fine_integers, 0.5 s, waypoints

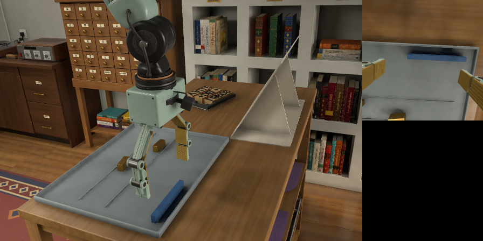R 192 -748 62, 2 1 -100, -100 10 -1, 167. Camera -442 -1117 533, 82 40 -41, 42 -91 -6
19198,-74812,6177,-20985,23158,-69,16716

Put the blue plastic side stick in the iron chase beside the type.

15781,-76055,4919,-22069,22360,-31,16715
